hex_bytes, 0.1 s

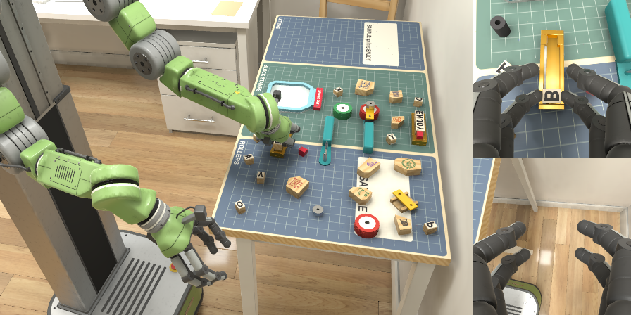R -86 783 551, 61 79 -6, -10 0 -99, 57, tips 18 -37 146, 18 36 147, -18 36 147, -18 -36 147. L 67 861 1006, 21 78 59, 94 0 -34, 30, tips 18 23 147, 18 -23 147, -18 -18 148, -18 18 148. Base. Camera 916, -4 68 73, 100 6 0

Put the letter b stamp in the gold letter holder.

8008008008008008008C48008008008008008008008008008008008007F87F9816800800800C26800800800800800800800800800800800800800800800
